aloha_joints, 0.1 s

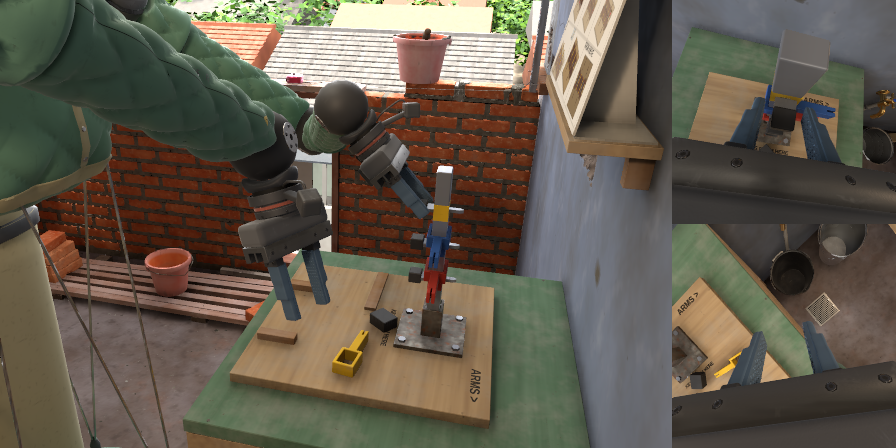R joints 108 31 -126 123 66 -68 -63, 676 -94 242, 35 -13 -93, -34 -94 0, 42. L joints 37 43 -45 127 -159 94 61, 737 217 272, 68 10 -73, 15 -99 0, 42. Torso joints 838. Camera 970 -678 652, -36 83 -42, 92 40 1
[0.652, 0.759, -0.785, 2.210, -2.778, 1.638, 1.073, 0.38, 1.880, 0.549, -2.197, 2.146, 1.149, -1.190, -1.098, 0.38, 0.838]

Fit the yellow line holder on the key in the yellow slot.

[0.666, 0.761, -0.806, 2.221, -2.768, 1.673, 1.111, 0.38, 1.880, 0.549, -2.197, 2.146, 1.149, -1.190, -1.097, 0.38, 0.838]
